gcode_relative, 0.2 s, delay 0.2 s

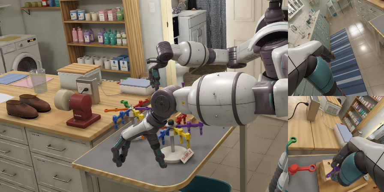R 696 -374 239, 0 0 -100, 64 -77 0, 11, tips 22 43 153, 34 73 154, 9 76 154. L 423 601 335, 0 0 -100, -100 0 0, 119, tips 21 14 152, 30 -130 154, 6 -130 154. Base. Camera 2 1582 952, 35 -87 -35, -94 -33 -9

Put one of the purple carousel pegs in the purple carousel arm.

T1 G91 G1 X3.8 Y38.7 Z6.9 A0.0 B0.1 C-1.4 S0.0
